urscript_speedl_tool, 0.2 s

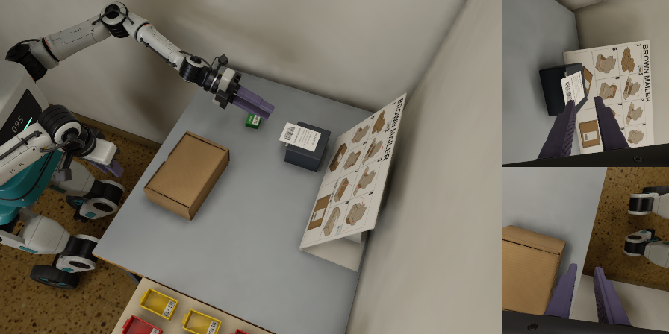R -340 837 501, 7 98 19, -95 0 31, 27. L 73 870 734, 88 31 -35, 28 -95 -11, 30. Base. Camera 1010, 2 85 52, 100 -3 0

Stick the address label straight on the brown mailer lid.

speedl(in_tool([0.003, 0.004, 0.001, 0.00, 0.00, 0.00]), a=5) # right
rq_move(201) # right
speedl(in_tool([-0.009, 0.001, 0.002, 0.00, 0.00, 0.00]), a=5) # left
rq_move(195) # left
set_base([0.013, -0.001, -0.01])
